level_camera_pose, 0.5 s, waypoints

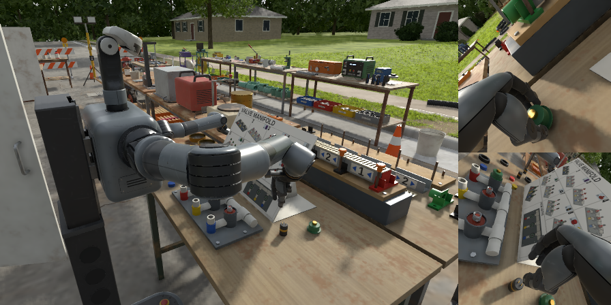R 166 517 815, 0 100 0, -10 0 100, 25, tips 17 26 124, 25 67 124, 6 67 125, -13 40 66. L 21 638 1568, 1 100 -1, -91 0 -42, 34, tips 17 -19 124, 26 -70 125, 6 -69 125, -13 -40 67. Base. Camera 665, 0 39 92, 100 0 0
R541629454500600500490500600025t500500500i500500500m500500500r500500500 L505659642501600499409500458034t500500500i500500500m500500500r500500500 B500500500

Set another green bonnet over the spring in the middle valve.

Rt500499500i500499500 L505655642501600499409500458017t500487498i499507498m500505498r500500495
